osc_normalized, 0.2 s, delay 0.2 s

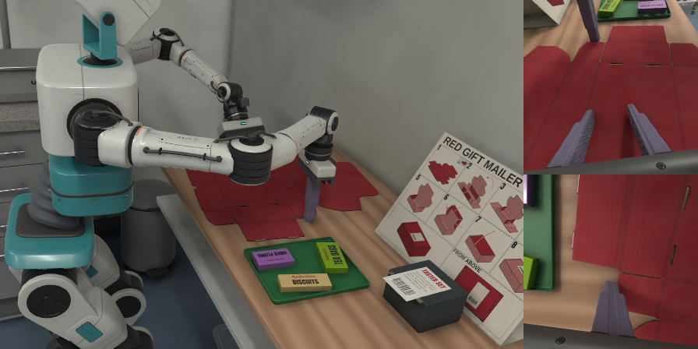R 564 -196 14, 0 -5 -100, 0 100 -5, 0. L 484 23 20, 18 -67 -72, -96 -26 0, 57. Base. Camera 14 -1312 748, 31 84 -45, 95 -29 10

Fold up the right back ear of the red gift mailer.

[-0.003, 0.085, 0.149, -0.066, -0.001, 0.006, 1.00, 0.000, 0.000, 0.000, 0.000, 0.000, 0.000, 0.12, 0.000, 0.000, 0.000]
